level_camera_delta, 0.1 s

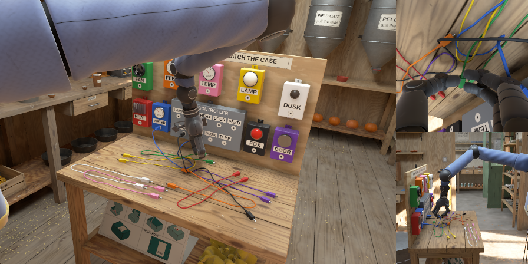R 47 481 963, 27 96 6, -17 -1 98, 5, tips 0 -14 158, 15 12 159, -15 14 160. Base. Camera 542, 3 37 93, 100 -8 0

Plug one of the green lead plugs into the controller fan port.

R472459505500472500495t500515491i500490495m500487494 B500500500
